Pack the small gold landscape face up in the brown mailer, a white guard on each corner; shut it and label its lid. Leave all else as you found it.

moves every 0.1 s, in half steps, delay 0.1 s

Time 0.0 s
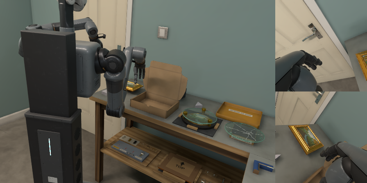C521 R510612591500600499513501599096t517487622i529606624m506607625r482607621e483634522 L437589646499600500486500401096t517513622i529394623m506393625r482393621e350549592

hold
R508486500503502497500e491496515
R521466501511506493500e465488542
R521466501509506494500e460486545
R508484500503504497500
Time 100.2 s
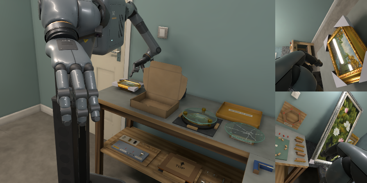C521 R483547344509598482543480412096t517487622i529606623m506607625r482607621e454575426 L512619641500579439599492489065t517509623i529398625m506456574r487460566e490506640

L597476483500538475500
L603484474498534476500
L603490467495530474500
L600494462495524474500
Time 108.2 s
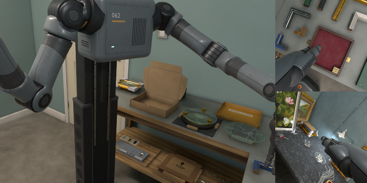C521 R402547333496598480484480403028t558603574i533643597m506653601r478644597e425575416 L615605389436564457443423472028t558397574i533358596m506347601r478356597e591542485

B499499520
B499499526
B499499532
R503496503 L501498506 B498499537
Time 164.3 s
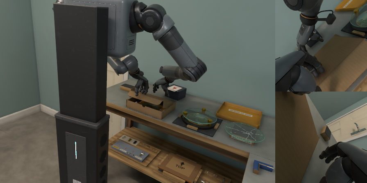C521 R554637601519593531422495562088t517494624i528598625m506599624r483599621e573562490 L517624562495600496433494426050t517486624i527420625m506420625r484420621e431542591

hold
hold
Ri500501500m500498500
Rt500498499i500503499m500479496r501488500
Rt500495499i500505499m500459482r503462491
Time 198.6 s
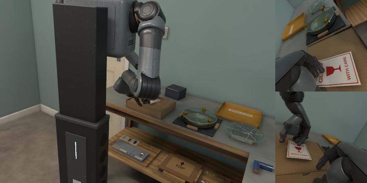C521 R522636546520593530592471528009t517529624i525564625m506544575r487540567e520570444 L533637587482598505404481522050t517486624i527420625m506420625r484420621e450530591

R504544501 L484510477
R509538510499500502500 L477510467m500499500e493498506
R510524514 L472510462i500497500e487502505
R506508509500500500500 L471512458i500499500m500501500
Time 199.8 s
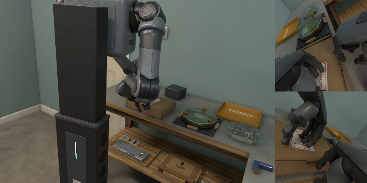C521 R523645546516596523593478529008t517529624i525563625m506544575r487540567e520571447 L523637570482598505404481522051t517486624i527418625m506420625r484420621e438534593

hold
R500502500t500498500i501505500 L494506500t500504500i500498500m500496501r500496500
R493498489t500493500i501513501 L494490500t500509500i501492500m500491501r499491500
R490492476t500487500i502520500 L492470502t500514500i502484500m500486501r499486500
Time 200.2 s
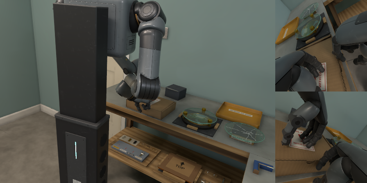C521 R523645546516596523593478530009t517528624i525563624m506544575r487540567e520571447 L522637569482598505404481522051t517487624i527419625m506420624r484419621e438534593

R503476464t500484500i502518500 L484448508t500517500i502482500m500483500r499485500e489450521
R524462457t500482500i501514500 L467440515t500518498m500482499r499486500e472442526
R538454455t500482500i501513500 L448440522i501491498m500487499r499487500
R543452458t500481500i501514500 L435446527t500507498
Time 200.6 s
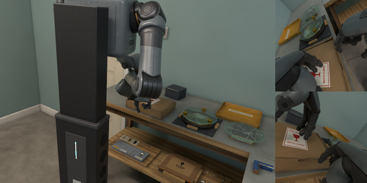C521 R524640539515596523593478530036t517512624i527585625m506544575r487540567e522567440 L518628571481598505404480522090t517506624i529399625m506400625r483402621e434526597

R546450461t500482498i501513499 L430450532
R546450463t500487497i501511498 L428450533
R544454464t500493498 L431450530i500499500
R541458467t500497499 L437452529
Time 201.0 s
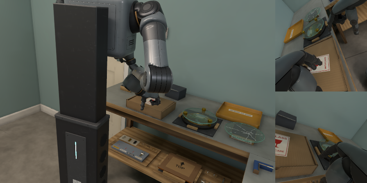C521 R534629530515596523593478530066t517490623i529601624m506544575r487540567e528556429 L503616578481598505404480522096t517513622i529394623m506393624r482393621e418514601

R530468474 L450462523
R520480482i500501500 L467476515
R511490493 L482488509
R504496499
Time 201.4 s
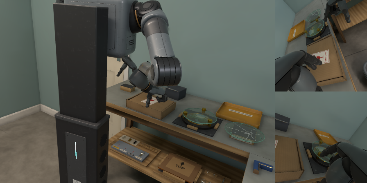C521 R541622524515596523593478530071t517487622i529605623m506544575r487540567e533548424 L492608582481598505404480522096t517513622i529394623m506393624r482393621e408503601

hold
hold
hold
hold
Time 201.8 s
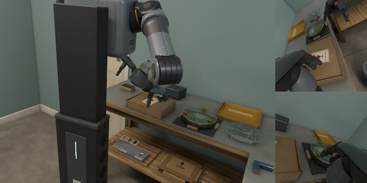C521 R541621524515596523593478530071t517487622i529606623m506544575r487540567e533547423 L492607583480598505405480522096t517513622i529394623m506393624r482393621e407502601

hold
hold
hold
hold
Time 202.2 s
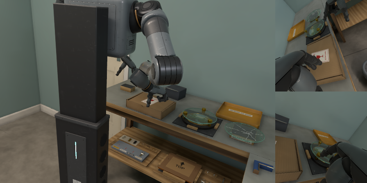C521 R541621524515596523593478530071t517487622i529605623m506544575r487540567e533547423 L492607583480598505405480522096t517513622i529394623m506393624r482393621e407502601

hold
hold
hold
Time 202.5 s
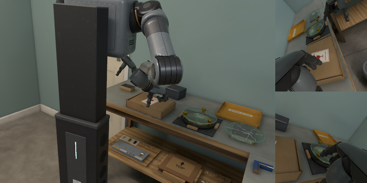C521 R541621524515596523593478530071t517487622i529605623m506544575r487540567e533547423 L492607583480598505405480522096t517513622i529394623m506393624r482393621e407502601

hold
hold
hold
hold
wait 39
done
